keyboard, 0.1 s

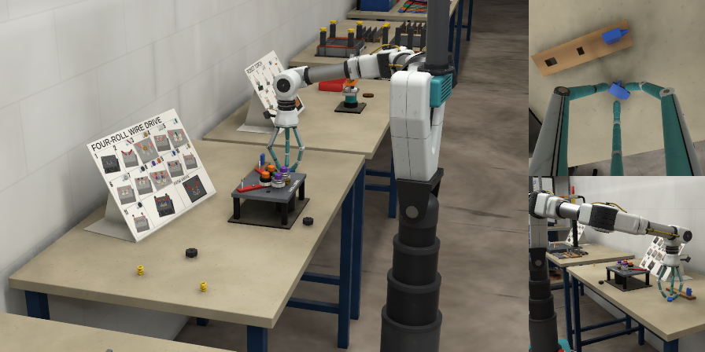R 70 902 2516, 0 100 -1, 91 0 42, 37, tips 0 -25 199, 21 12 200, -22 12 200. Base. Camera 927, 0 35 94, 100 1 0

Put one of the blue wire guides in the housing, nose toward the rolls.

> f3
